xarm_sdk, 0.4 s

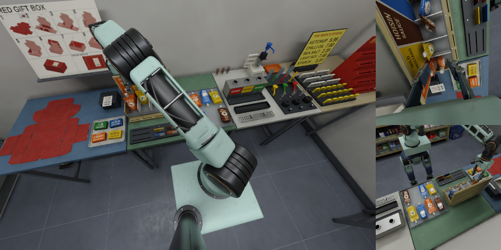R 608 338 233, 3 1 -100, -100 0 -3, 55. Base. Camera -15 122 757, 49 -10 -87, -20 -98 0
arm.set_servo_cartesian([608.1, 337.9, 232.8, -178.5, 0.3, -90.2])
arm.set_gripper_position(337)
base.move(0.0, 0.0, 0.0)

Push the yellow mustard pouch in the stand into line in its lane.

arm.set_servo_cartesian([602.1, 319.9, 169.3, -168.9, 10.3, -104.9])
arm.set_gripper_position(48)
base.move(0.0, 0.1, 0.0)
